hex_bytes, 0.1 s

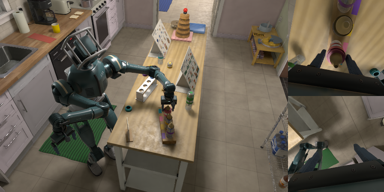R -446 1044 735, 0 100 -1, -57 -1 -82, 110. L 175 1161 1129, 0 100 0, -100 0 -1, 64. Base. Camera 1297, 0 67 74, 100 0 0

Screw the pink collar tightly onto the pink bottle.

8008008008008008000008008008008008008009A0800800800
